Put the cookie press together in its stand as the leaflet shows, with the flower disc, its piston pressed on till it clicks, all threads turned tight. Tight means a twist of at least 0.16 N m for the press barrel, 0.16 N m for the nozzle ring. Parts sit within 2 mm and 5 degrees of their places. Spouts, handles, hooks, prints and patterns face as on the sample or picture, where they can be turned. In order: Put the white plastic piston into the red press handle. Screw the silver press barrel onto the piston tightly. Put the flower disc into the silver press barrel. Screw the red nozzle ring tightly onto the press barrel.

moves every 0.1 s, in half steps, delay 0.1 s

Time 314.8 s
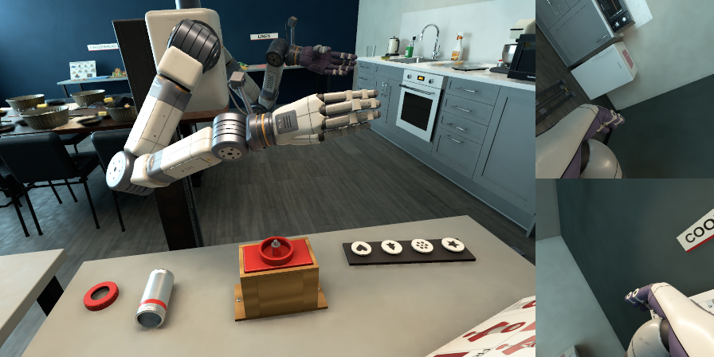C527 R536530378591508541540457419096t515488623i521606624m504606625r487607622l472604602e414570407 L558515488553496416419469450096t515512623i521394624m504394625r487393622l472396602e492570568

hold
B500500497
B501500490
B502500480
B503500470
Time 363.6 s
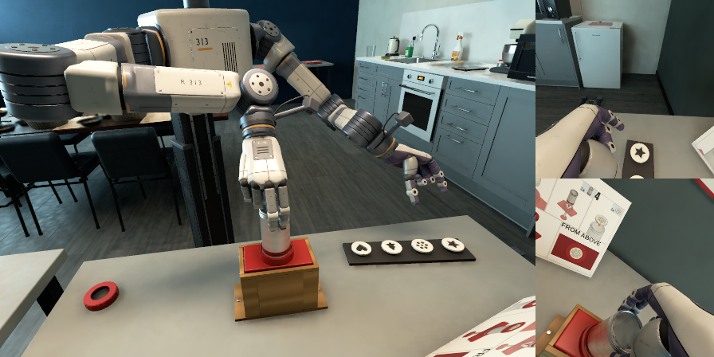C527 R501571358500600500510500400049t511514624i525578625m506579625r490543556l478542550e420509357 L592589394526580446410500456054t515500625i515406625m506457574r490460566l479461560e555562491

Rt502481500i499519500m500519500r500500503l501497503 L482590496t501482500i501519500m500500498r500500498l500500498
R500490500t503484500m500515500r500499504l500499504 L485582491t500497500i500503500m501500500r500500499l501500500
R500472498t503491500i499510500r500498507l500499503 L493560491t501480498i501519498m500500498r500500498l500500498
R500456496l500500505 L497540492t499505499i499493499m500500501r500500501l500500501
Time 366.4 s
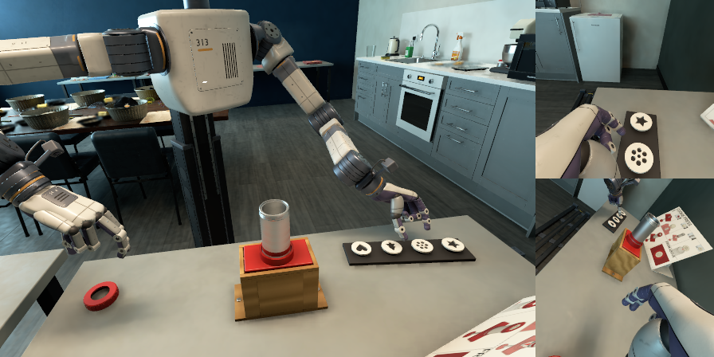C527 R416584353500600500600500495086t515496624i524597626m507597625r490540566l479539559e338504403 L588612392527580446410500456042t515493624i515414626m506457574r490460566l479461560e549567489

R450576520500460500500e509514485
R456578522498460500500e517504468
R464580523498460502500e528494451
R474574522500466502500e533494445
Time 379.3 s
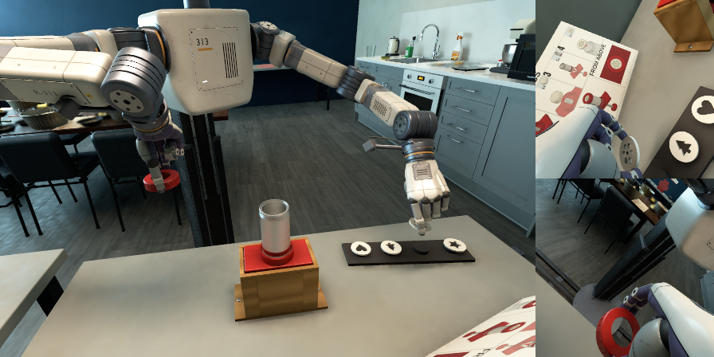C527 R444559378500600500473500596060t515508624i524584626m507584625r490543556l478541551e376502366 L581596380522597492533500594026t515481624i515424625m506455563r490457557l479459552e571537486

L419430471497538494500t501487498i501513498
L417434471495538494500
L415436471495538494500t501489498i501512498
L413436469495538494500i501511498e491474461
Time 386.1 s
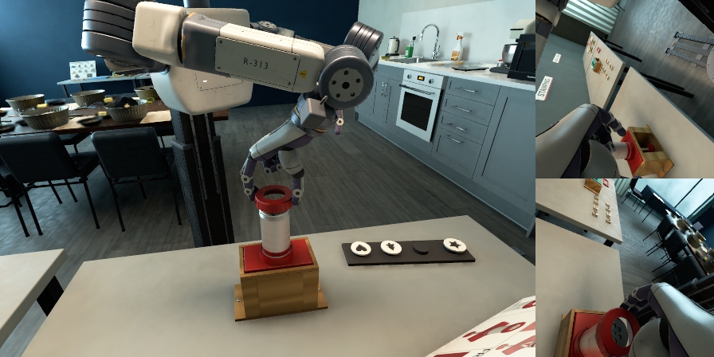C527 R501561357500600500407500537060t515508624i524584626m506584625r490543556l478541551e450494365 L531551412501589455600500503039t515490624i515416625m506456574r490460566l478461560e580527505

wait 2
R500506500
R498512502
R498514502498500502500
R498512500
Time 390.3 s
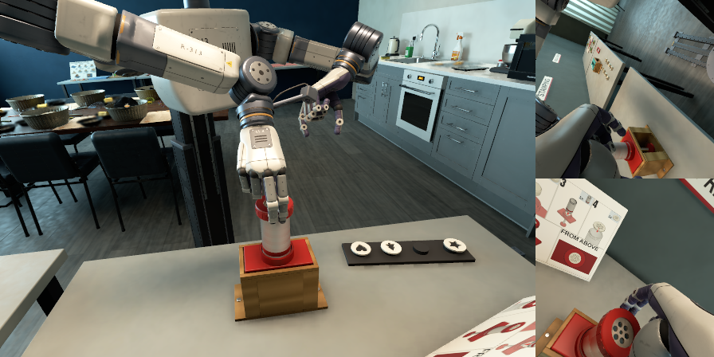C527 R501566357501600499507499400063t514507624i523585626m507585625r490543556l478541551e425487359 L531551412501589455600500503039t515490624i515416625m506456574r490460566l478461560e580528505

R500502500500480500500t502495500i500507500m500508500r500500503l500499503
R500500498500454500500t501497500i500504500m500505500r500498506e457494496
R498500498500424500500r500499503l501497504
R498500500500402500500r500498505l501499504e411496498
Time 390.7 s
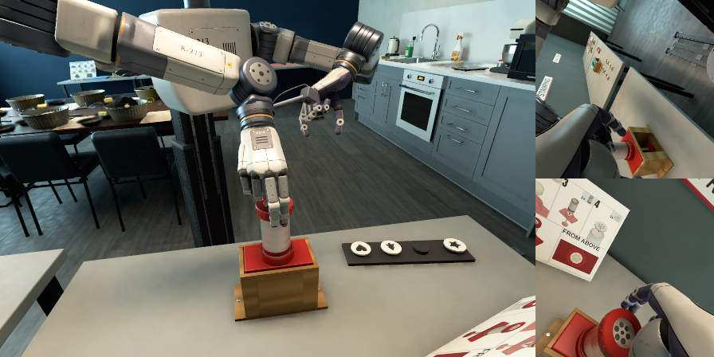C527 R501566357501600500518500402075t516502624i523592626m507592625r490542559l478541554e422487358 L531551412501589455600500503039t515490624i515416625m506456574r490460566l478461560e580527505

R498500500500396500500i501500499r500499504l501499504
R498498500500400500500t499500500r500498503e428494506
R500498500500414500500r500500502l500500502e455480508
R502498500500432498500r500500502
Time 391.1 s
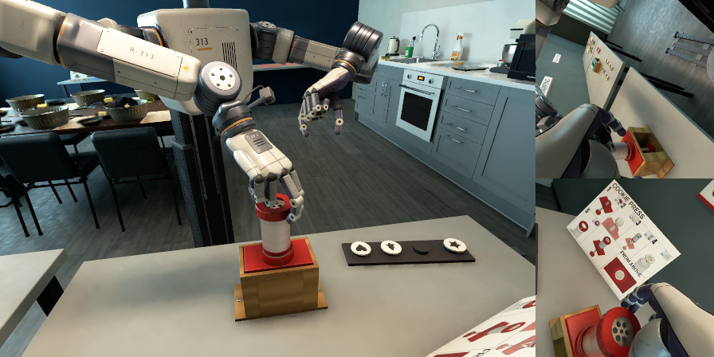C527 R501566357500600500577500437075t515501624i524591625m507592625r490540564l479539558e406486359 L531551412501589455600500503039t515490624i515416625m506456574r490460566l478461560e580528505

R502498500502444498500e491478507
R500500498502448500500
R500498498500448500500e492510499
R500500498500446498500
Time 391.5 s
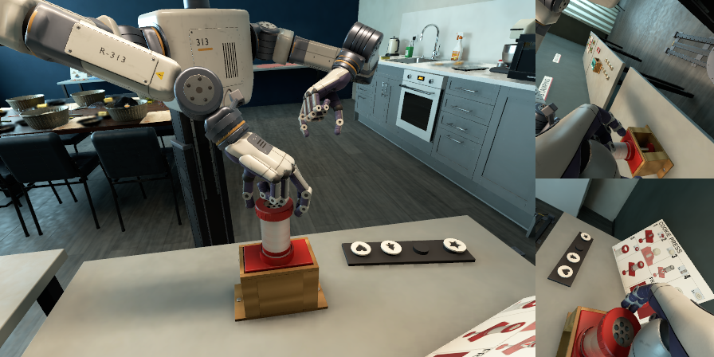C527 R501566357500600501597500477075t515501624i524591625m507592625r490540566l479539559e403481360 L531551412501589455600500503039t515490624i515416625m506456574r490460566l478461560e580528505

R498502498500446498500
R500500500500446500500
R500500502500440500500
R502500502500426500500
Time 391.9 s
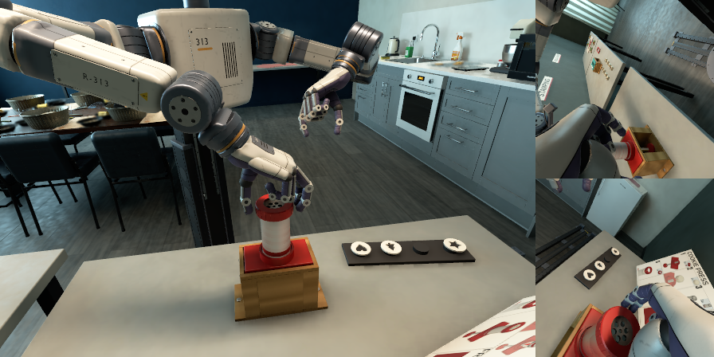C527 R501566357500600501599500514075t515501624i524591625m507592625r490540566l479539559e401490359 L531551412501589455600500503039t515490624i515416625m506456574r490460566l478461560e580527505

R500500500500414500500e542540492
R500500500500404500500
R502498500500394500500
R502500502500390500500e598518502
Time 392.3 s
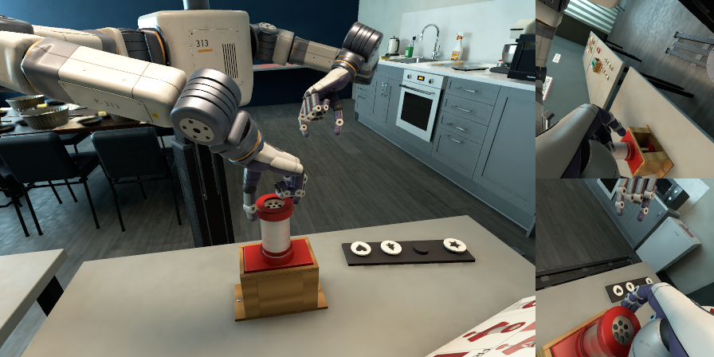C527 R501566357500600501574500567075t515501624i524591625m507592625r490540566l479539559e409499357 L531551412501589455600500503039t515490624i515416625m506456574r490460566l478461560e580528505

R502500502500390500500
R502500502500388500500e608504517
R500502500498390500500
R500500498498390502500e597496526
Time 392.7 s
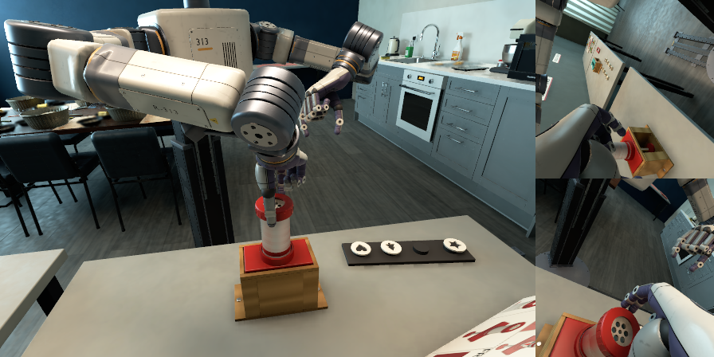C527 R501566357500600502504498600075t515501624i524591625m507592625r490540566l479539559e430503358 L531551412501589455600500503039t515490624i515416625m506456574r490460566l478461560e580527505

R500500500496390502500
R500498500496394500500e564486523
R500500498496400500500t500505500i500494500m500496500
R500498498498420502500t500507500i500493500m500495500e527484514
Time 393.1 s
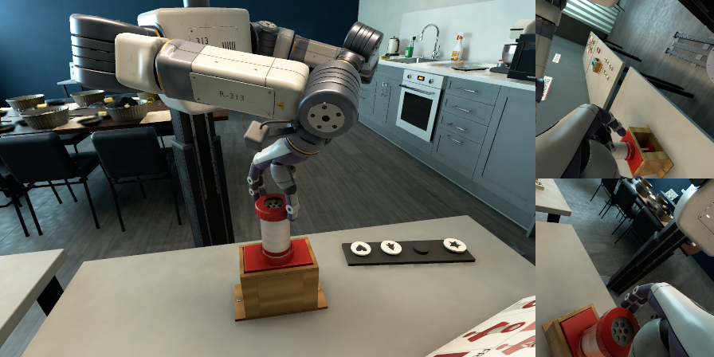C527 R501566358500600501432499574075t515501624i524591625m507592625r490540566l479539559e446502363 L531551412501589455600500503039t515490624i515416625m506456574r490460566l478461560e580527505

R500500498498440502500i500493500m500495500
R500500498498468500500t500505500m500495500
R500500500498488500500t500507501i500495501m500497500r500500499
Rt501517499i499490500m499493499r500500497l500501498
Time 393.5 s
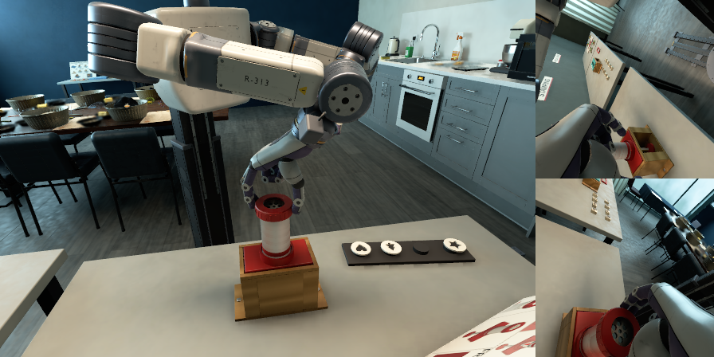C527 R501565357499600500407499537064t515507624i524586625m507586625r490540566l479539559e450499365 L531551412501589455600500503039t515490624i515416625m506456574r490460566l478461560e580527505

Rt501527497i499486499m499489498l501500497
Rt501527496i499485499r500500497l501501497
Rm500489498r500500497l501501498
R500502500t502522497i499486499m500490498r500500497l501500498
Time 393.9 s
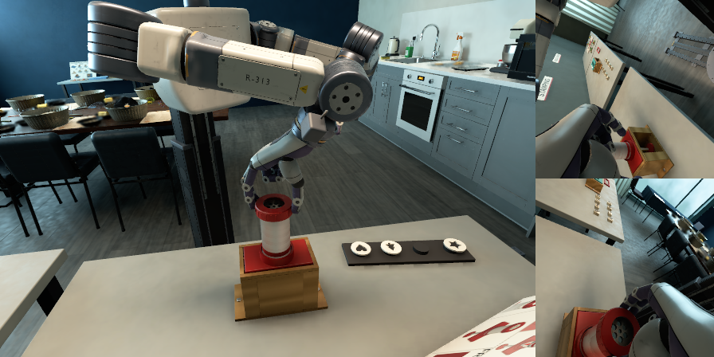C527 R501565357499600499407499536060t515510624i524585625m506585625r490540563l479540556e450499365 L531551412501589455600500503039t515490624i515416625m506456574r490460566l478461560e580527505

Rt501519498i499488499m500491499r500500497l500500498
Rt501517498i499489499m500493499l500500498
Rt501515499i499491500m500494500r500501497l500500498
Rt501513500m500495500l500501498
Rt501512500i499492500m500496500r500501498l500501498
R502502500500510500500t501513499m500495499r500501498
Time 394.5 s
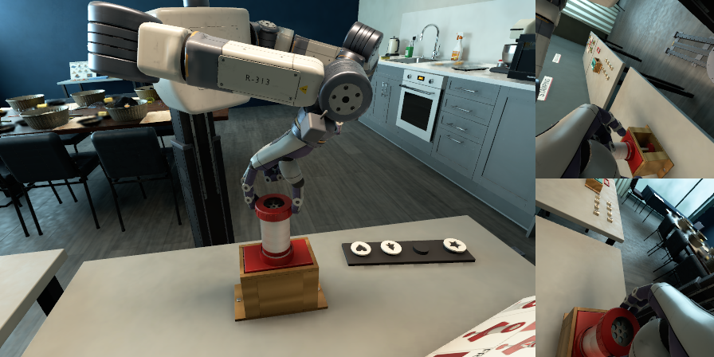C527 R501565357499600499407499537061t515509624i524585625m506585625r490541558l479540553e450499365 L531551412501589455600500503039t515490624i515416625m506456574r490460566l478461560e580527505

R502502500500532500500t501518498i499489499m500493499l500501499e498502500
R500502500500558500500t501524497i499486499m500490498r499501499 Le502500500
R500502500500586500500t501523497r499501499
R500504500500604498500t501520498i499488499m500492499
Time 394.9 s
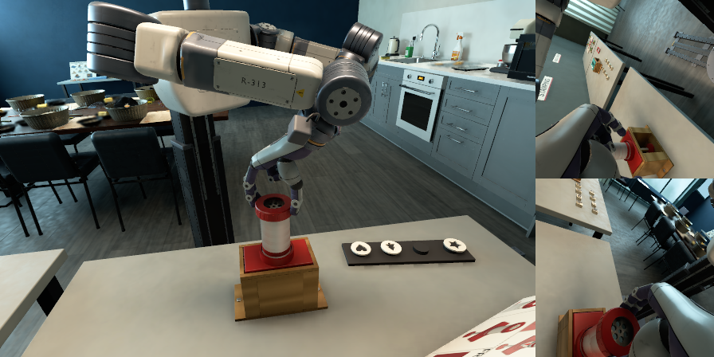C527 R501565357499600499417499555060t515509624i524585625m506585625r490542556l478542551e450500364 L531551412501589455600500503039t515490624i515416625m506456574r490460566l478461560e580528505

R500504500500610498500t502518498i499489499m500493499
R500504500502612498500t501516499i499490500r500501500e419508473 Le500500500
R500504500502610500500t502515499i499491500m500495500
R500502500500610500500t501514499e396496479
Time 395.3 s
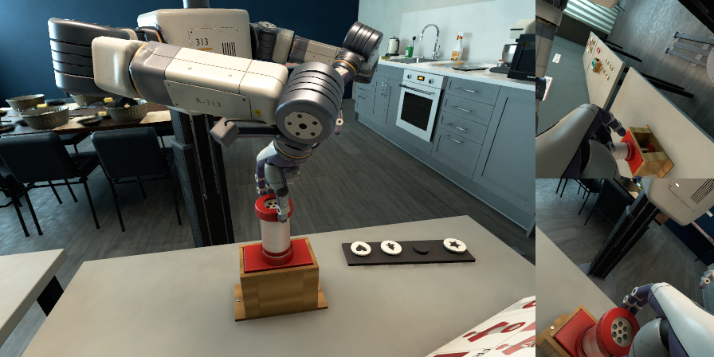C527 R501566358499600500479500598061t514509624i524584625m507585625r490543556l478542551e437502360 L531551412501589455600500503039t515490624i515416625m506456574r490460566l478461560e580527505

R500504500500610498500
R500504500500612498500e389484492 Le502498500
R500504500500612498500
R500504500500606500500
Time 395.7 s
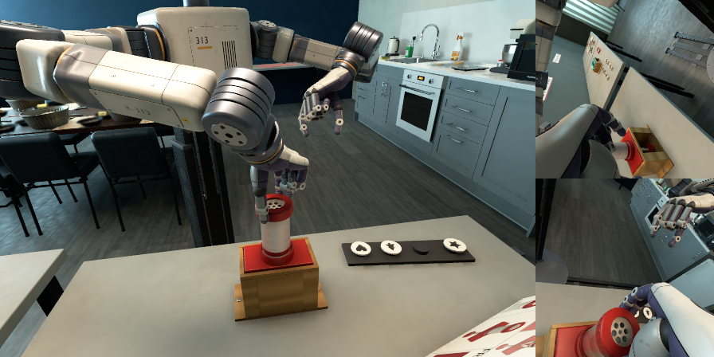C527 R501566357499600501556500583061t514508624i524584625m507585625r490543556l478542551e416501357 L531551412501589455600500503039t515490624i515416625m506456574r490460566l478461560e580527505

R500504500500592500500e438464507
R500504500498580500500t502514499i498492499m500496499
R500504500498574500500e481442510
R500504500500564498500t503513500i499493500
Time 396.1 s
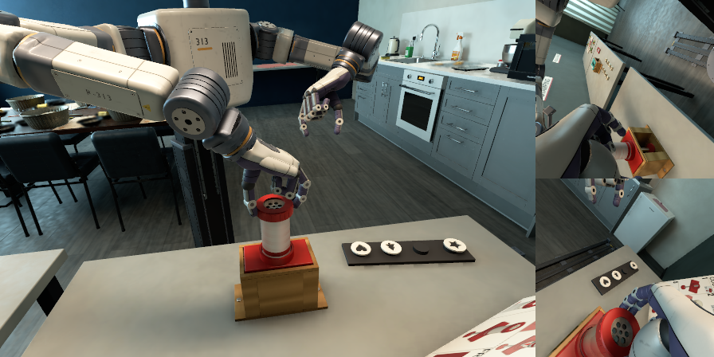C527 R501566357500600501596500529061t514508624i524584625m507584625r490543556l478542551e402494358 L531551412501589455600500503039t515490624i515416625m506456574r490460566l478461560e580526505

R500504500500556500500
R500504502500554502500e504476504
R500504502500556502500t502517499i499491500m500495500e498510498
R500506502498564500500t503521498i499489499m500493499e491544493
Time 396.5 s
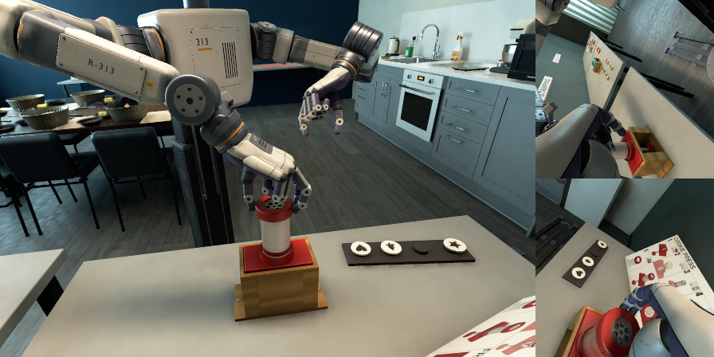C527 R501566358501600501599500486061t514508624i524584625m507584625r490543556l478542551e401485360 L531551412501589455600500503039t515490624i515416625m506456574r490460566l478461560e580526505

R500506500498570500500t504522498e499562490
R502504500498580500500t505520498e515564489
R502504500500596502500t505519498i499490499 Le498506498
R502504500500604502500t504517499m500494500
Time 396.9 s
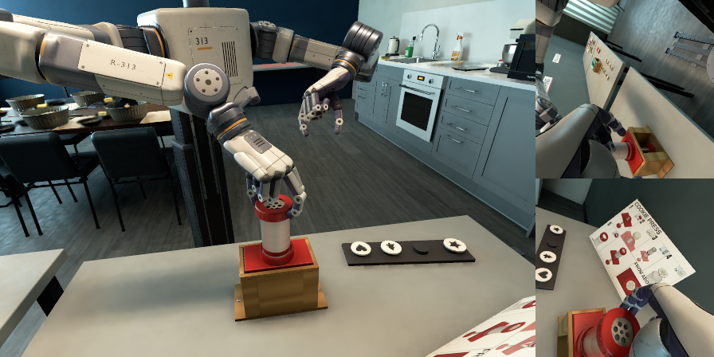C527 R501566358501600501581499441061t514509624i524584625m506585625r490543556l478542551e401495358 L531551412501589455600500503039t515490624i515416625m506456574r490460566l478461560e580526505

R504504500498602502500t503515499i499491500m500495500
R502504500498590502500t502509500i499495500m500497500
R502504500498568502500t501502500i500499500m500499500
R502504500498546502500t501498500i500502500m500501500
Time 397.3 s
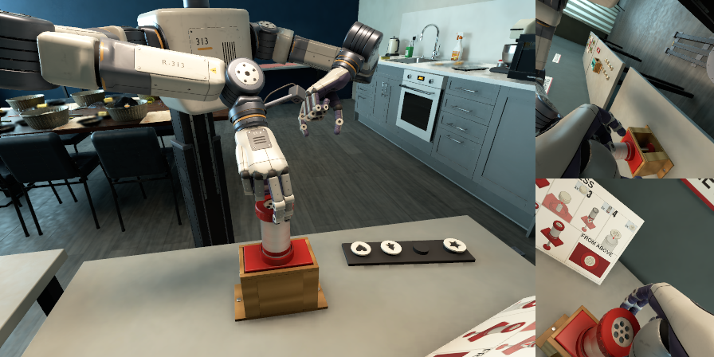C527 R501566358502600500523500403061t514508624i524585625m506585625r490543556l478542551e417499357 L531551412501589455600500503039t515490624i515416625m506456574r490460566l478461560e580527505

R502504500500524502500t501497500i500504500m500504500
R500502500500498502500t501494500i500507500m500507500r500499501l500499501e506494501
R500500500500470502500t501494500m500507500r500500503l500500503e476488498
R498498500500442500500t501497500i500503500m500503500r500499504l500499504
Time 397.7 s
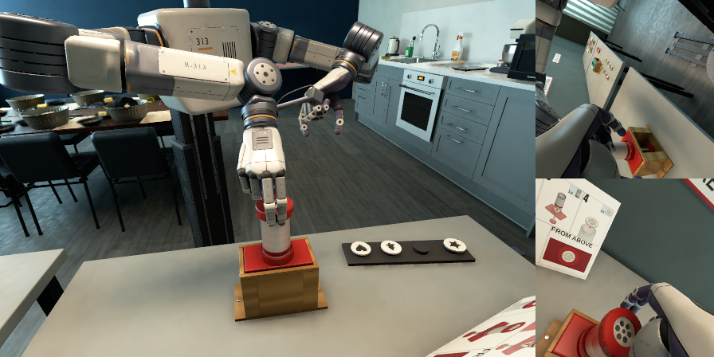C527 R501567358501600500504500400069t514505624i524589625m506589625r490543556l478542551e423500357 L531551412501589455600500503039t515490624i515416625m506456574r490460566l478461560e580527505

R498500500500414500500r500497505l501497504
R498500498500396500500r500498505l501498505e410492504
R498500498500390500500r500499505
R500498500500396500500e430480508
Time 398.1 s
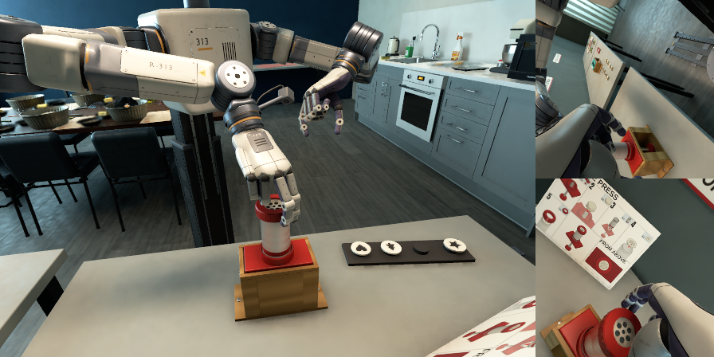C527 R501567358501600500557500418076t515501624i524592625m506592625r490540562l478539557e408498357 L531551412501589455600500503039t515490624i515416625m506456574r490460566l478461560e580527505

R500498500500414498500r500500502l500500502
R502498498500426498500
R500500498500432500500
R502498496500436498500l501500500
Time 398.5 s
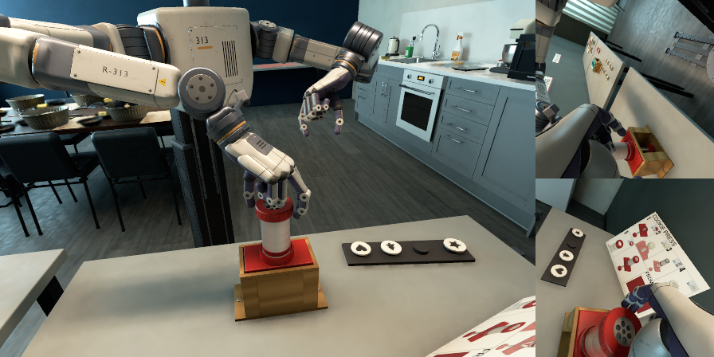C527 R501567358500600501595500470076t515501624i524592625m506592625r490540566l478539560e398495358 L531551412501589455600500503039t515490624i515416625m506456574r490460566l478461560e580527505

R500500498500434498500
R500500500500434500500e506534497
R500500500500430500500
R502500500502420500500
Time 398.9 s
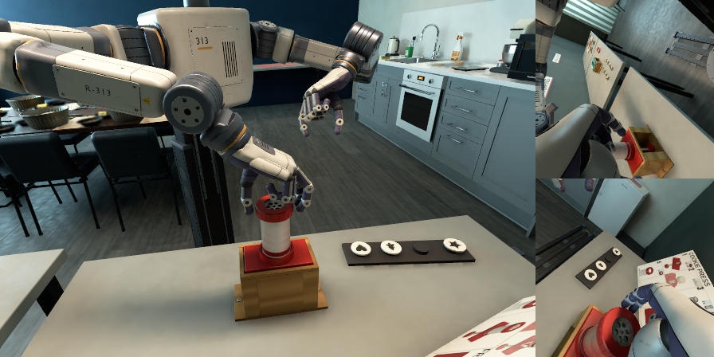C527 R501567357500600500599500516076t515501624i524592625m506592625r490540566l479539560e399498358 L531551412501589455600500503039t515490624i515416625m506456574r490460566l478461560e580527505

R502498500502410500500
R500500502500400500500e578524493
R500500502500392500500
R502500502500390500500
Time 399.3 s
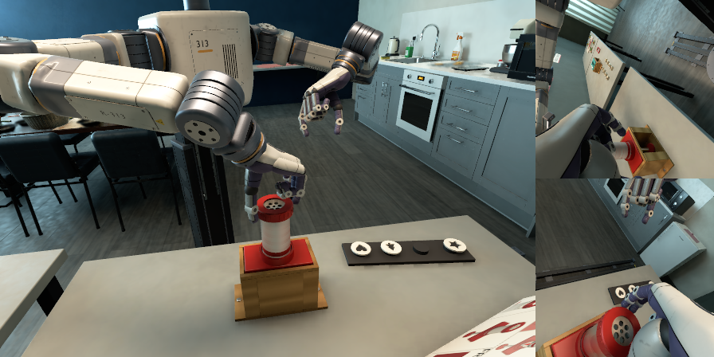C527 R501566357500600501563499578076t515501624i524592625m506592625r490540566l479539560e414506357 L531551412501589455600500503039t515490624i515416625m506456574r490460566l478461560e580527505

R502502502500388500500e611506510
R502500500498388500500
R500500500498390500500
R498500500498388502500e593490526
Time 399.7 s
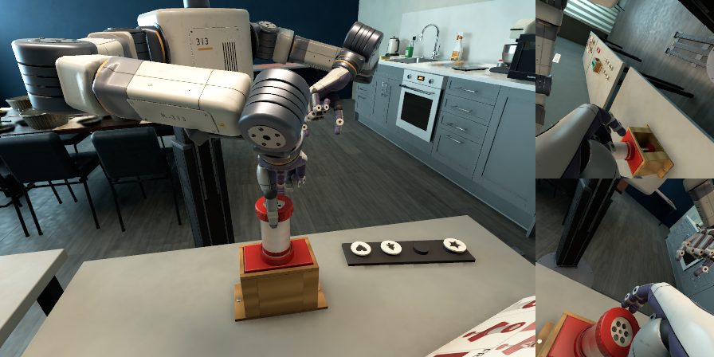C527 R501566358500600501498499600076t515501624i524592625m506592625r490540566l479539560e431507358 L531551412501589455600500503039t515490624i515416625m506456574r490460566l478461560e580527505

R500500500498390502500 Le500500500
R500500498496396502500e560474521
R500502498496406502500t500506500i500494500m500495500e540468517
R500496496498426500500
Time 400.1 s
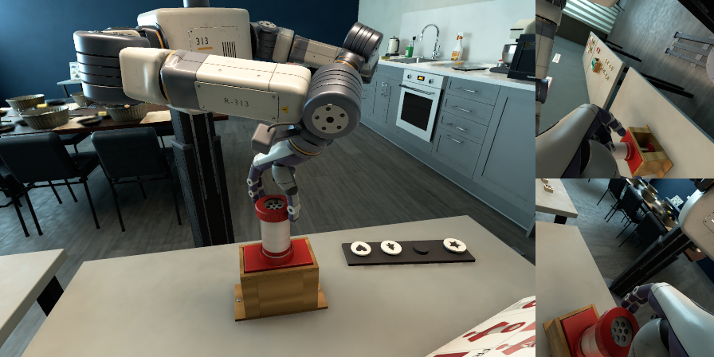C527 R501566358499600500423499564075t515502624i524592625m506592625r490540566l479539560e449503364 L531551412501589455600500503039t515490624i515416625m506456574r490460566l478461560e580527505

R498500500498450500500t500506500i500494500m500495500e515478507 Le500498502
R498502500498474500500t500505500i500495500m500495500
R502500498500496500500t500507500m500497499
R502500498500526500500t500517499i499493500m500494499r500500497l500500498
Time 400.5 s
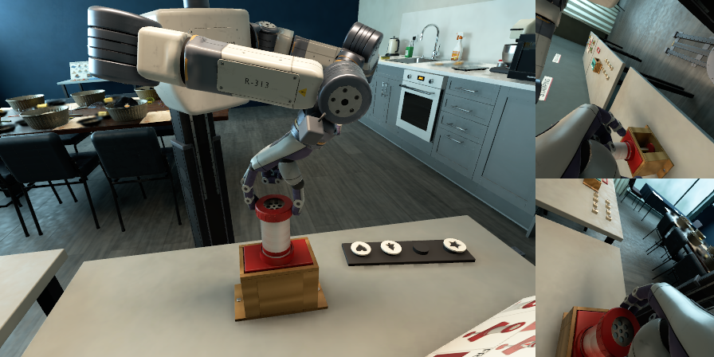C527 R501566358499600499407500537064t516507624i524586625m506586625r490540566l479539560e450500365 L531551412501589455600500503039t515490624i515416625m506456574r490460566l478461560e580527505

R500500500500554500500t501526497i499488499m500489498
R500502500500582500500t501525497i499486499m500488498r500500497l501500497
R500502500500600500500t502527496i499484499m500485498r500500497e458512484
R500502500500608500500l501501497
